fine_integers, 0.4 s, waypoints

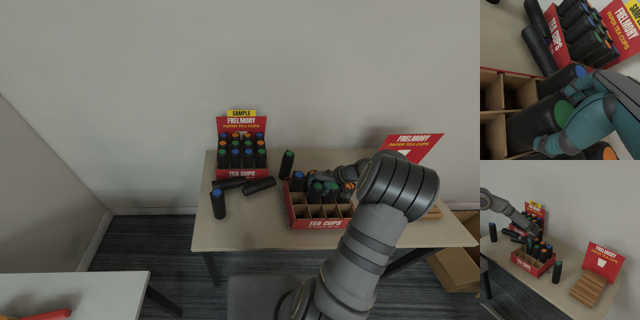R 471 -157 914, 1 -1 -100, 71 70 0, 46, tips 13 9 105, 18 67 105, 3 67 106. Base. Camera 21 156 1541, 70 -1 -71, -2 -100 0
47113,-15706,91370,12031,28845,-95,4617,1278,857,10470,1789,6717,10533,328,6750,10577,0,0,0

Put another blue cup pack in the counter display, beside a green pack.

47103,-15696,92656,12029,28844,-95,5169,1278,673,10469,1793,7152,10531,325,7149,10573,-1,-6,-1
